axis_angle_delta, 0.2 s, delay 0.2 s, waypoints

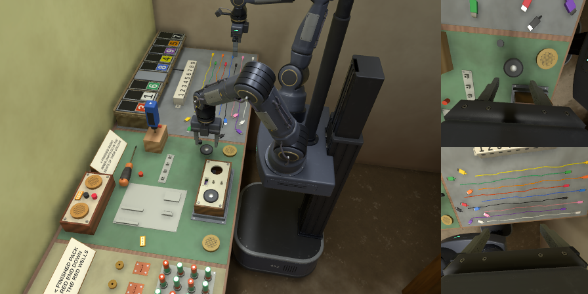R 323 -307 1092, 0 0 -100, 0 -100 0, 110. L 376 133 912, 0 1 -100, -100 -1 0, 66. Base. Camera 177 1069 1890, 10 -68 -72, -99 -17 2

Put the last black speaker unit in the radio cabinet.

right position: 0.0 0.1 0.0
left position: 0.5 -1.9 -1.1; rotation: -0.28 -0.90 0.33 0.2
base: 0.0 0.0 0.0
